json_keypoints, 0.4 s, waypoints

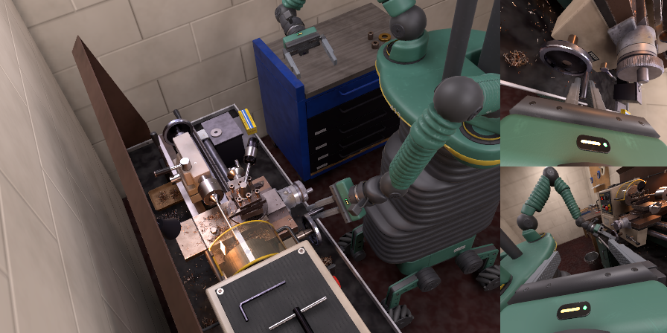R 366 -218 1140, 4 98 -19, 99 -6 -8, 110. L 550 141 933, 68 -44 -59, 7 -76 64, 17. Base. Camera 853 905 2068, -13 -66 -74, -93 34 -14
{"right": {"points": [361.3, -335.4, 1162.6, 301.4, -214.0, 1145.7, 430.7, -221.3, 1134.6]}, "left": {"points": [467.9, 193.2, 1003.5, 550.8, 126.5, 944.9, 548.3, 154.8, 921.0]}, "base": [0.0, 0.0, 0.000]}

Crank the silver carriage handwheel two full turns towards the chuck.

{"right": {"points": [360.4, -334.8, 1162.8, 300.6, -213.3, 1145.6, 429.9, -220.7, 1134.8]}, "left": {"points": [461.9, 250.9, 1030.7, 544.6, 191.3, 966.6, 543.2, 206.5, 953.8]}}
